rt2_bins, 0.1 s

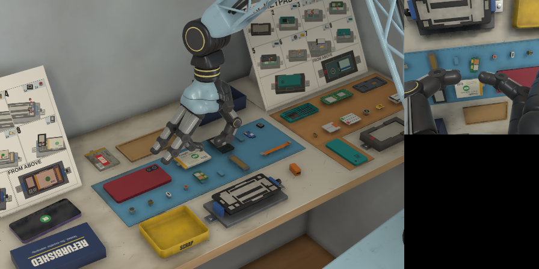R 658 42 947, -14 9 -99, 25 97 5, 28, tips 0 -30 157, 30 122 159, 0 22 160, -30 122 159. Camera -302 940 1872, 61 -56 -56, -67 -74 1

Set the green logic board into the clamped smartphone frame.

0 131 130 118 130 129 128 217 128 128 127 128 128 128 128 127 127 128 128 128
